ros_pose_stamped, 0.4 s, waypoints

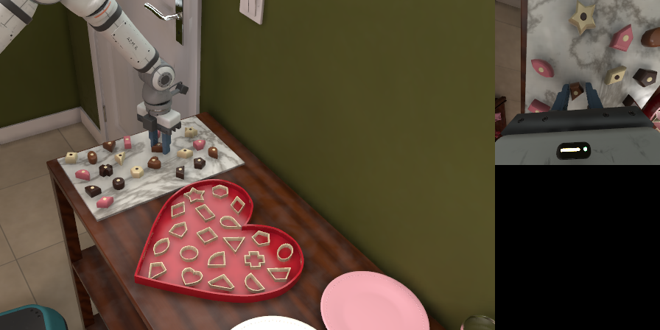R 593 144 803, 1 0 -100, 51 -86 0, 31. Base. Camera 270 -938 1657, 38 68 -63, 90 -43 8
pose: {position: {x: 0.5931, y: 0.1444, z: 0.8027}, orientation: {x: 0.964, y: 0.266, z: 0.006, w: 0.000}}
gripper: {position: 0.0313}
base: {forward: 0.0000, left: 0.0000, turn_left: 0.000}

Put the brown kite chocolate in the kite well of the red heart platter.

pose: {position: {x: 0.5922, y: 0.1445, z: 0.8114}, orientation: {x: 0.964, y: 0.266, z: 0.006, w: 0.000}}
gripper: {position: 0.0224}
base: {forward: -0.0001, left: 0.0000, turn_left: 0.000}
